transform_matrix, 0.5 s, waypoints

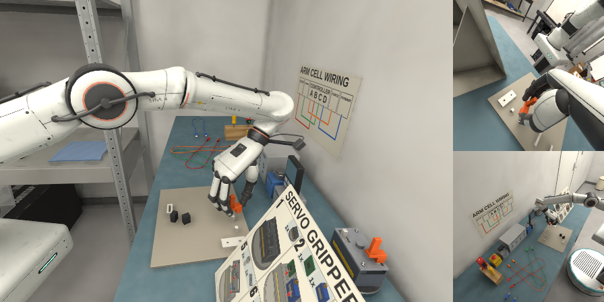R 575 334 97, 1 2 -100, -81 -59 -2, 32, tips 22 39 176, 34 93 178, 9 93 178, -14 60 80, -31 60 73. Base. Camera 582 -182 518, -7 90 -44, 100 9 4
matrix: 0.590 -0.807 0.013 0.575 -0.808 -0.590 0.016 0.334 -0.005 -0.020 -1.000 0.097; gripper: 0.032; thumb: 0.022 0.039 0.176; index: 0.034 0.093 0.178; middle: 0.009 0.093 0.178; ring: -0.014 0.060 0.080; little: -0.031 0.060 0.073
base: 0.000 0.000 0.000

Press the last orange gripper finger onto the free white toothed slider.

matrix: 0.930 -0.366 0.012 0.603 -0.366 -0.930 0.008 0.346 0.009 -0.012 -1.000 0.134; gripper: 0.017; thumb: 0.023 0.063 0.170; index: 0.031 0.081 0.175; middle: 0.008 0.082 0.174; ring: -0.015 0.060 0.079
